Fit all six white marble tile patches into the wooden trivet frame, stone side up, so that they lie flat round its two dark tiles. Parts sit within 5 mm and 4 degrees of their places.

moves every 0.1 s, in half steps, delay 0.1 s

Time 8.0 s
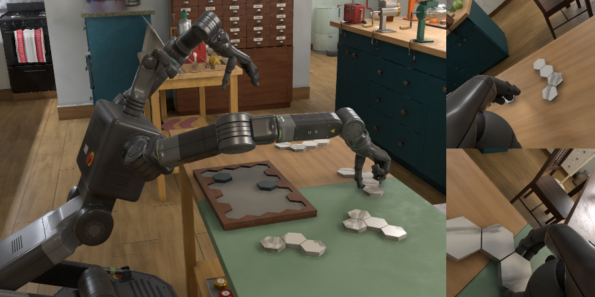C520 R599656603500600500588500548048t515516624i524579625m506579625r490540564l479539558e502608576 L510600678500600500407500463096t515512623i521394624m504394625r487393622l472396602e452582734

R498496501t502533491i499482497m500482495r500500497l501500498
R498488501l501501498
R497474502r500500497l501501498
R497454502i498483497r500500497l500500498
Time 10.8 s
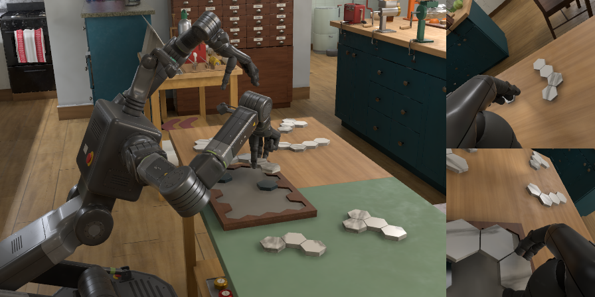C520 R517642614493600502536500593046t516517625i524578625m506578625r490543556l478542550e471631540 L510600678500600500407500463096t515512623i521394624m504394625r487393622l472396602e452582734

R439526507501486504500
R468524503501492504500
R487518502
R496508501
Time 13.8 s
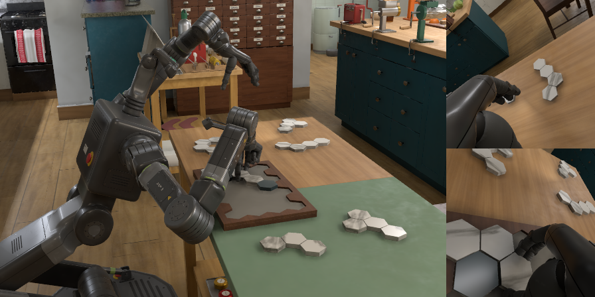C520 R507652616491600502526501597046t515517625i524578625m506578625r490543556l478542550e472650541 L510600678500600500407500463096t515512623i521394624m504394625r487393622l472396602e452582734

R496498501
R497502502t501524494i499488498m500488497
Rt500508499i500496500m500496500
Rt500499500i500501500m500501500
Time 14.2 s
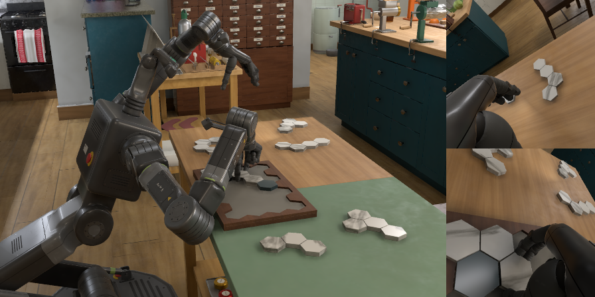C520 R507652616491600502526500596047t515516625i523578625m506578625r490543556l478542550e472651541 L510600678500600500407500463096t515512623i521394624m504394625r487393622l472396602e452582734

Ri500502500m500502501
Rt500499500i500503500m500503501
Rt500499500i500503500m500504501
Rt500495500i500505500m500508501r500499501l500499501
Rt500493500i500505500m501511501r500499502l501497503
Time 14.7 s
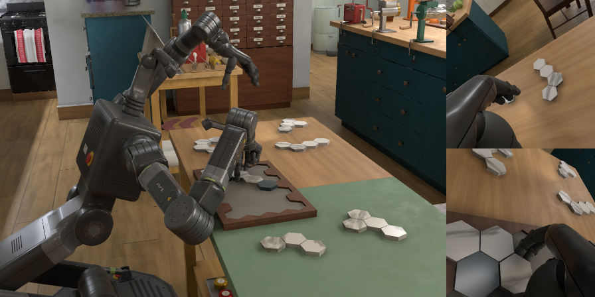C520 R507653616491600502526500597052t515513625i524581626m505578625r490543556l478542550e472651541 L510600678500600500407500463096t515512623i521394624m504394625r487393622l472396602e452582734

Rt500496500i500502500m501512501r500498506l500499504
Rm501512501r500499504l501498504
Rt500501500m501511501l501499505
Rr500498503l501499504e505512504
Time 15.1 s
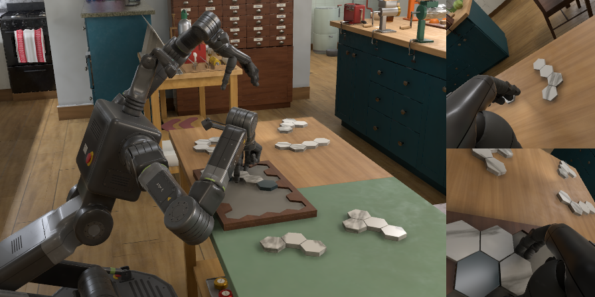C520 R507652616491600502526500596062t515508625i524585626m506584625r490541561l478540554e472651541 L510600678500600500407500463096t515512623i521394624m504394625r487393622l472396602e452582734

Rt500501500m501508500r500498503l500500503e517526513
R497502502r500499503e519534516
R503500500498500501500m500496500r500500502l500500502 B500500500
Rm499492500
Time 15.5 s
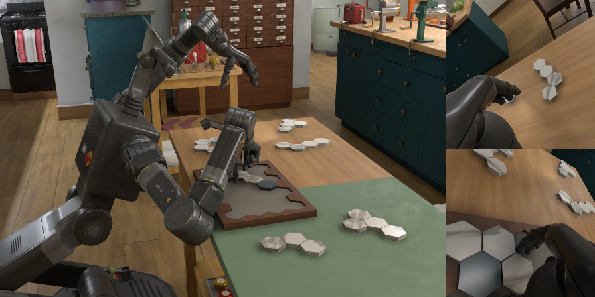C520 R506652615492600502527501596065t515509625i524584626m507593625r490539564l478539558e473652541 L509600678500600500407500463096t515512623i521394624m504394625r487393622l472396602e452582733

Rm499491501r500501501
Rm499492500r500501501
Rm500496500
R498496501m500499500 L496496501
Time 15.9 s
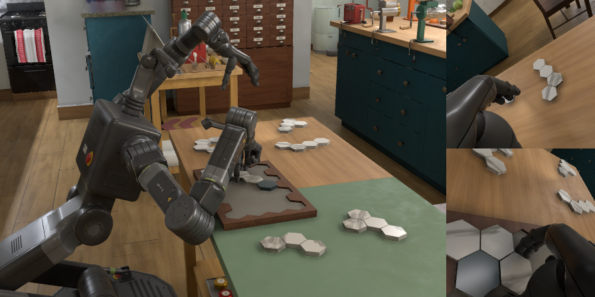C520 R507652615491600501527501596061t515509625i524584626m506584626r490540565l478539560e473652541 L510600678500600500407500463096t515512623i521394624m504394625r487393622l472396602e452582733

R496486501502500499500m500501500e498494501 L494484499e508500497
R494468499500500497500e492476499 L492466499500500497500e514496492
R492452499500500497500e486450495 L487452499e512484489
R493442500500500497500e481432491 L488444501e508478484
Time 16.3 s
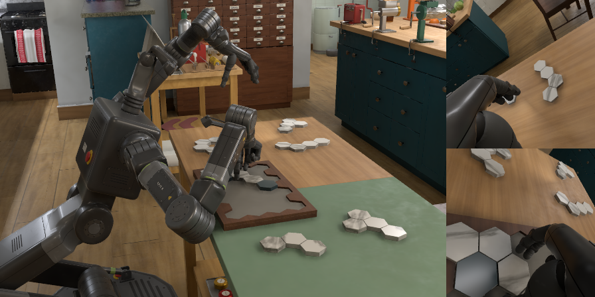C520 R507648615492600502527500596060t515509625i524584626m506584625r490540566l478539560e472646541 L509595677501600500407501463096t515512623i521394624m504394625r487393622l472396602e454581732

R496442501e480422490 L494442502e505474479
R498450501e480426490 L498450501500500500500e502474482
R500458503e481436491 L501460502e501476487
R500458503e481434491 L501462502e499474488
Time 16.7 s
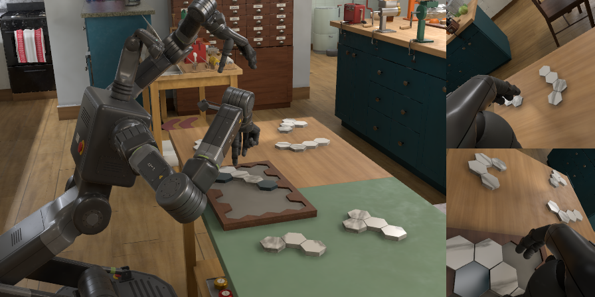C520 R506637615493600502527500596060t515509625i524584626m506584625r490540566l478539560e468633539 L508585677501600500407501463096t515512623i521394624m504394625r487393622l472396602e454576729

R500456503e481430491 L500460503e498472487
R498460501500500500500e486442495 L500462503e499476486
R501462502e497462502 L501464502e501480484
R502466503e503476508 L502468503e501482484
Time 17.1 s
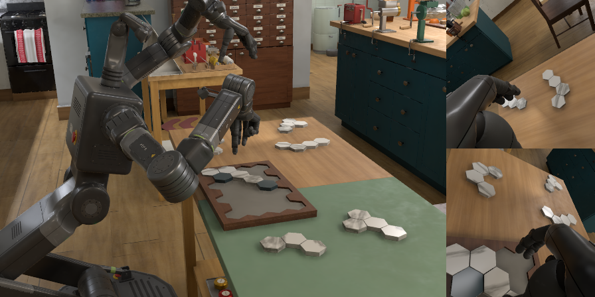C520 R506628615493600502527500596060t515509625i524584626m506584625r490540566l478539560e464617537 L508575677501600500407501463096t515512623i521394624m504394625r487393622l472396602e453569726

R502476503498500501500e503480508 L504478505500500503500e499482491
R502490503 L504494505
R500498503
L500502503
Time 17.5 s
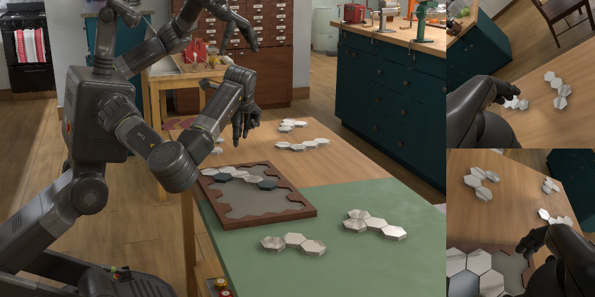C520 R507624615492600501527501596060t515509625i524584626m506584625r490540566l478539560e465614539 L509572678500600500407500463096t515512623i521394624m504394625r487393622l472396602e453567726

R498494501500500500500
hold
L492496503
L485500521499498498500e492494526
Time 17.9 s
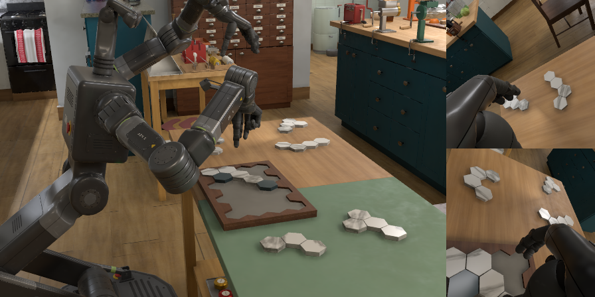C520 R507625615492600501527501596060t515509625i524584626m506584625r490540566l478539560e465615539 L510573678499600500407500463096t515512623i521394624m504394625r487393622l472396602e453567726

L476508545e483486552
L463514571500496500500e467486583
L451520592500494500500e451484602
L445522601500494500500e431478609
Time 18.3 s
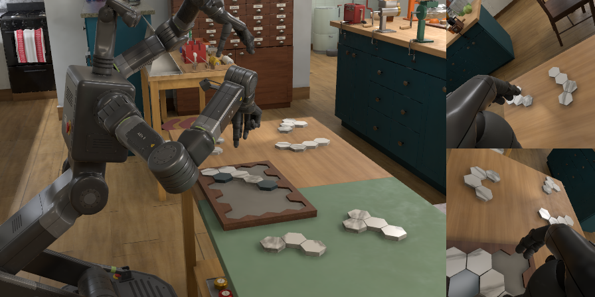C520 R507625615492600501527501596060t515509625i524584626m506584625r490540566l478539560e465615539 L505575686500600500408500461096t515512623i521394624m504394625r487393622l472396602e449566737

L443524605500494500500e411470606
L445524604498494501500e399468595
L445524604498494501500e399480585
L443526605500494500500e410506580
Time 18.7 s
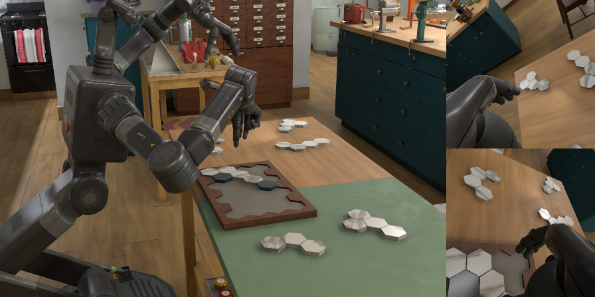C520 R507625615492600501527501596060t515509625i524584626m506584625r490540566l478539560e465615539 L494581708501600500410501457096t515512623i521394624m504394625r487393622l472396602e431560760

L444526607500494500500e422528573
L444526607501494502500
L444524607501494502500
L443524605500494500500
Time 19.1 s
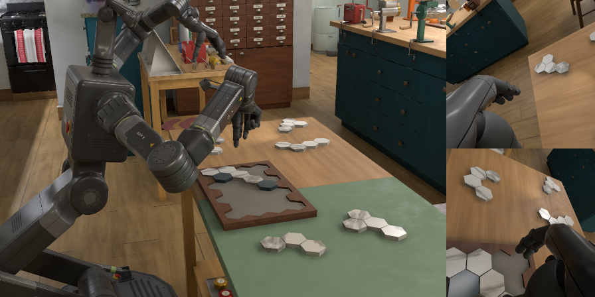C520 R507625615492600501527501596060t515509625i524584626m506584625r490540566l478539560e465615539 L483587731501600500412500453096t515512623i521394624m504394625r487393622l472396602e412565777

L443526605500492500500
L444526607500492500500e408554544
L446526606501494502500e410550533
L445524604501494502500e414552525
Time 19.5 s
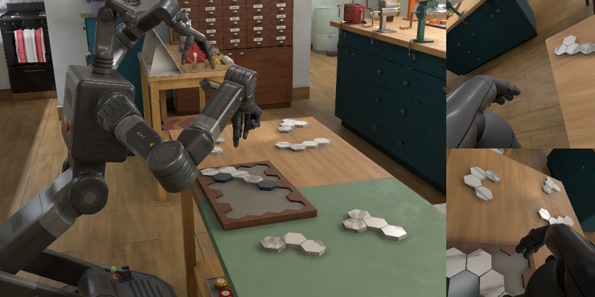C520 R507625615492600501527501596060t515509625i524584626m506584625r490540566l478539560e465615539 L469593756501600500414500448096t515512623i521394624m504394625r487393622l472396602e389579790

L445526604500494500500e414554518
L445526604500494500500e417552511
L443526605500494500500
L443526605500494500500
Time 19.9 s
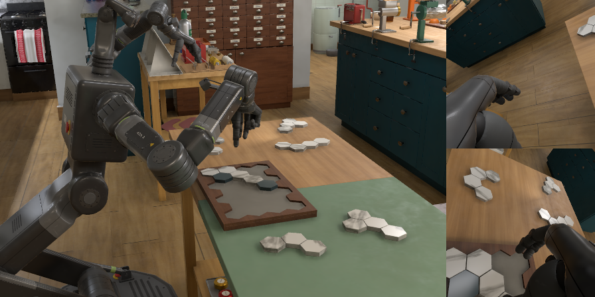C520 R507625615492600501527501596060t515509625i524584626m506584625r490540566l478539560e465615539 L459599776500600499416500445096t515512623i521394624m504394625r487393622l472396602e375588792

L446526603500492500500
L452522594
L459518576502496499500
L468514558503496500500
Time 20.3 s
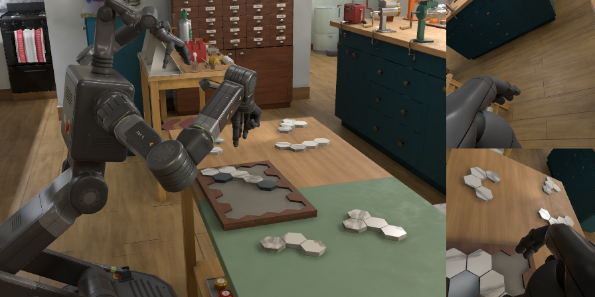C520 R507625615492600501527501596060t515509625i524584626m506584625r490540566l478539560e465615539 L447605800501600499419500441096t515512623i521394624m504394625r487393622l472396602e359599790

L478508538
L490504520500498500500
hold
hold
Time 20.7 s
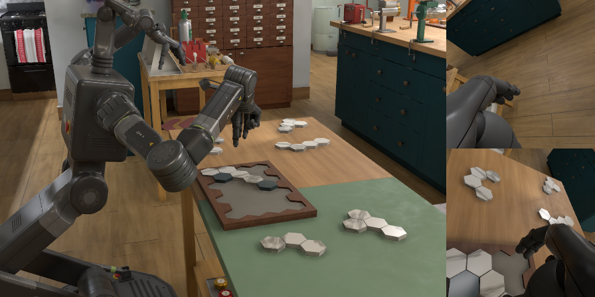C520 R507625615492600501527501596060t515509625i524584626m506584625r490540566l478539560e465615539 L443607807501600499420500440096t515512623i521394624m504394625r487393622l472396602e356600790

hold
hold
L499496498
hold
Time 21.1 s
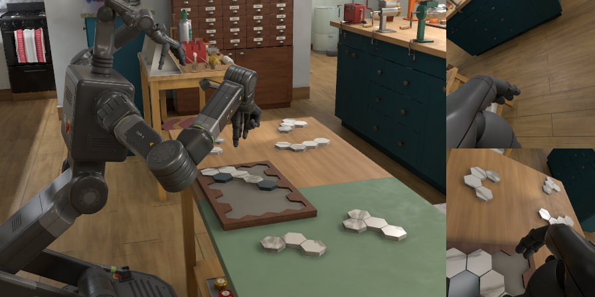C520 R507625615492600501527501596060t515509625i524584626m506584625r490540566l478539560e465615539 L443607807501600499420500440096t515512623i521394624m504394625r487393622l472396602e357600790

L500496497
L500496497
hold
hold
R515502517500512500500t500498500i500502500m500503500
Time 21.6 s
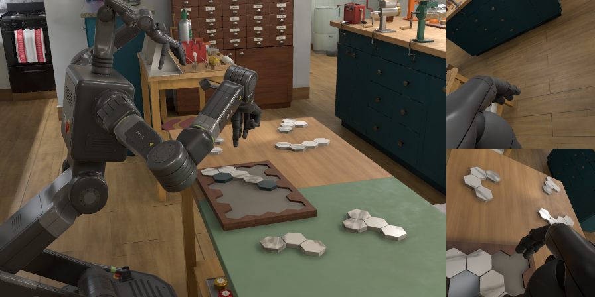C520 R507625615492600501527501596060t515509625i524584626m506584625r490540566l478539560e465615539 L443607806501600499420500440096t515512623i521394624m504394625r487393622l472396602e357600790

R531508537497526500500
R551512557496540498500i500502500
R563516570496552498500
R571518582496558498500
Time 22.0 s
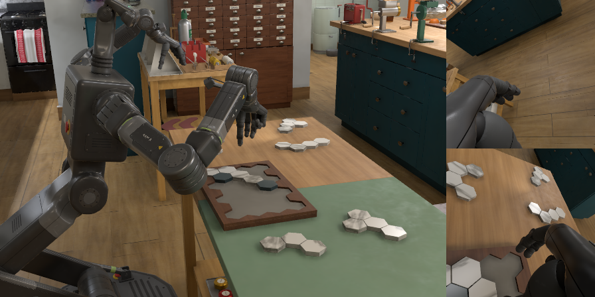C520 R515627624492600501547503588064t515507625i524586626m506587625r490540566l479539560e477622549 L443606806501600500420500440096t515512623i521394624m504394625r487393622l472396602e357600790

R571516584495560496500
R572516586496560495500
R573516583496560495500
R573518581496560495500
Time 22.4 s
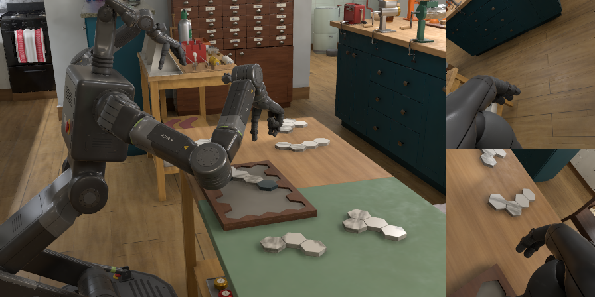C520 R530631642494600501580505560064t515507625i524586626m506587625r490540566l479539560e492625569 L443607807500600499420500440096t515512623i521394624m504394625r487393622l472396602e357600790

R573518583496562495500
R573520583498562497500
R574520582498562497500
R573520581496560495500
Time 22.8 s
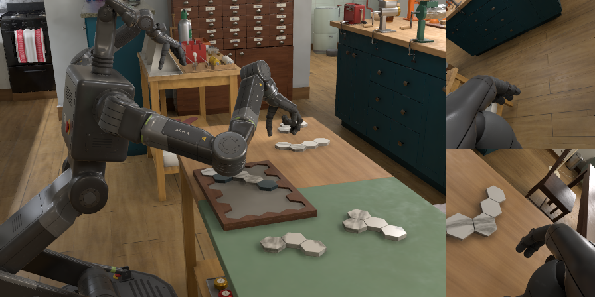C520 R544634658495600501597504525065t515507625i524586626m506587625r490540566l479539560e499625588 L443607807500600499420500440096t515512623i521394624m504394625r487393622l472396602e357600790

R573520581498560494500
R568518574499556496500
R564518572499554496500
R557524562499548496500
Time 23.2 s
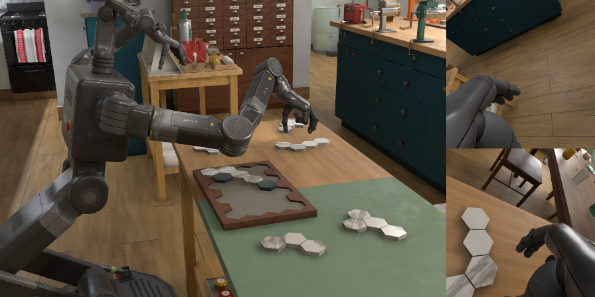C520 R561639678498600500597502478065t515507625i524586626m506587625r490540566l479539560e502619622 L443607807500600499420500440096t515512623i521394624m504394625r487393622l472396602e357600790

R547534552500540497500
R535538534500530497500
R517538517499516498500
R505530504
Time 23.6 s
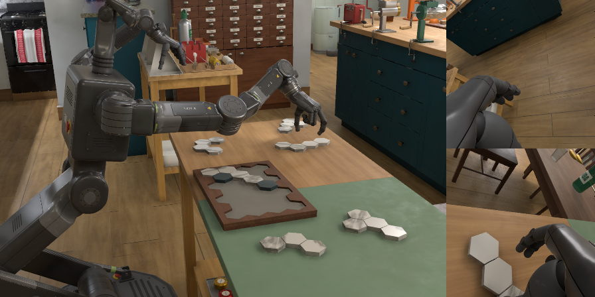C520 R570645689500600500588500453065t515507625i524586626m506587625r490540566l479539560e498613641 L443607807501600499420500440096t515512623i521394624m504394625r487393622l472396602e357600790

R499518496
hold
hold
hold
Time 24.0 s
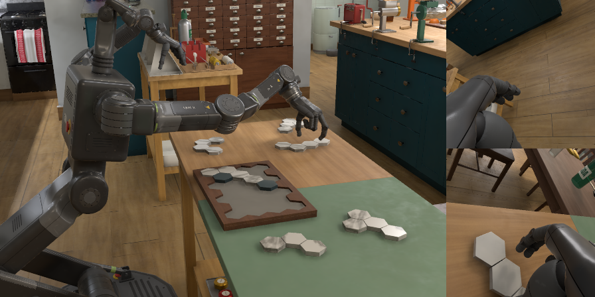C520 R571648689500600500588500452065t515507625i524586626m506587625r490540566l479539560e497614641 L443607807501600499420500440096t515512623i521394624m504394625r487393622l472396602e357600790

hold
hold
R501500494
hold
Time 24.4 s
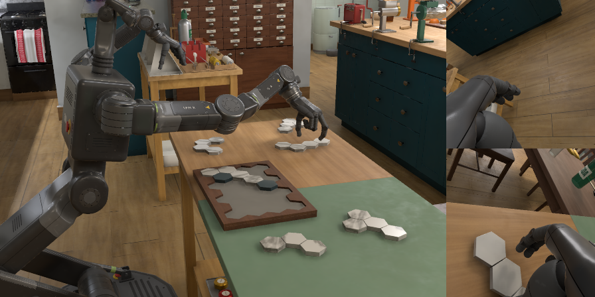C520 R571649689500600500588500452065t515507625i524586626m506587625r490540566l479539560e497614641 L443607807501600499420500440096t515512623i521394624m504394625r487393622l472396602e357600790

hold
R498498497
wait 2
R496506498502502499500
R494518499t500501500i500498500m500498500
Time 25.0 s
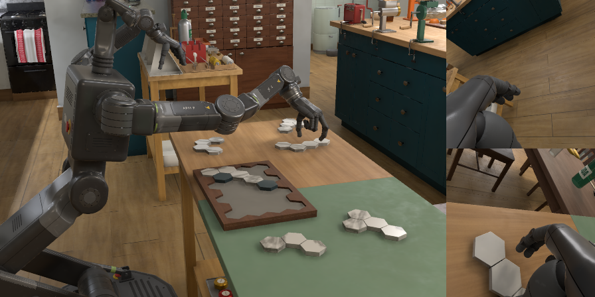C520 R571649688500600500588500452065t515507625i524586626m506587625r490540566l479539560e497615640 L443607807501600499420500440096t515512623i521394624m504394625r487393622l472396602e357600790

R496526498t500503500i500499500l500500499
R498524497t501511499i500495500m500495499r500500498l500501498
R498520497t500499500i501500500m500499500r500500501l501500500
R499514498t500499500i500499500r500500501
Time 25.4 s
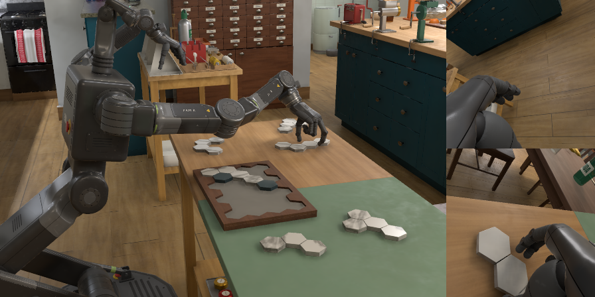C520 R570654688500600500587500451059t515511625i524585626m506584625r490540565l478539559e497618640 L443607807501600499420500440096t515512623i521394624m504394625r487393622l472396602e357600790

R499506498i500501500
Rt500499500
hold
Rt500502500i500498500m500498500
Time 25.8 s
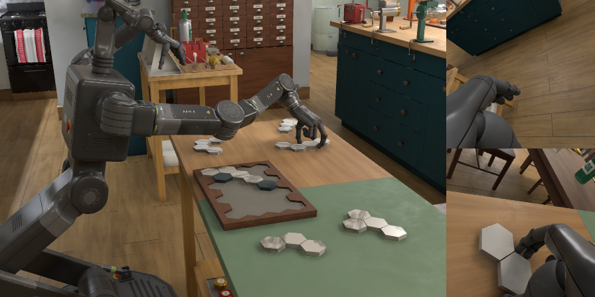C520 R570656688500600500587500451059t515510625i524584626m506584625r490540566l479539560e497619640 L443607807501600499420500440096t515512623i521394624m504394625r487393622l472396602e357600790

Rt500508500i500493500m500492500
Rt500511500i500488500m500488500
Rt500503500i500499500m500498500
Rt501512498i499495499m500496498r500500498l500501498
Rt502525495i499490498m499491497r500500497l500500497
Rt503533491i499485497m499485495
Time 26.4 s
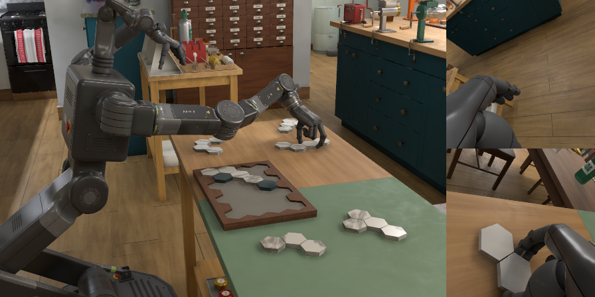C520 R570656688500600500587500451049t515515625i524579626m506579625r490540566l479539560e497619640 L443607807501600499420500440096t515512623i521394624m504394625r487393622l472396602e357600790

R499488496t503531492m499485496r500500497l501500497
R499478496t503533491i498482497m500482496r500500497
R499458498l501501498
R499444498r500500497l500500498
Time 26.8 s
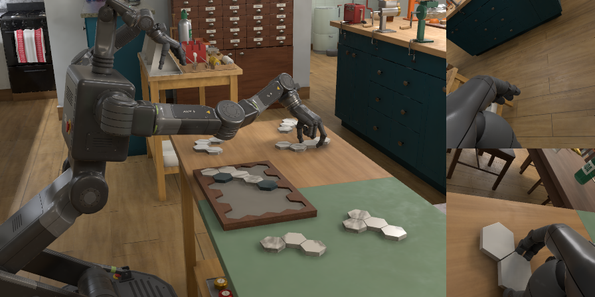C520 R571655688500600500587500451047t515517624i524578625m506578625r490540562l479539556e497618640 L443607807500600499420500440096t515512623i521394624m504394625r487393622l472396602e357600790

R498442497l500500498
R498456497
R498474497i499483497m499484495r500501497l500501498
hold
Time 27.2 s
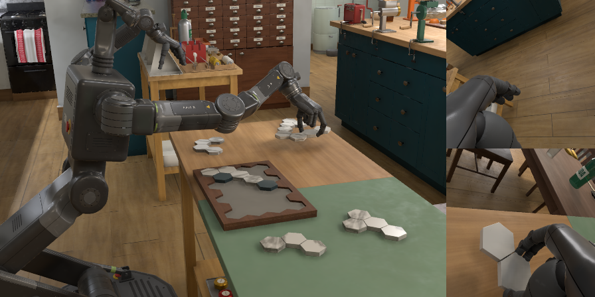C520 R571644688500600500587500451046t515516625i523578625m506578625r491540559l479540553e498612641 L443607807501600499420500440096t515512623i521394624m504394625r487393622l472396602e357600790

hold
hold
R490492480500498500500t502534490r499501499l500501499e512508472
R480490458500494500500e522522438
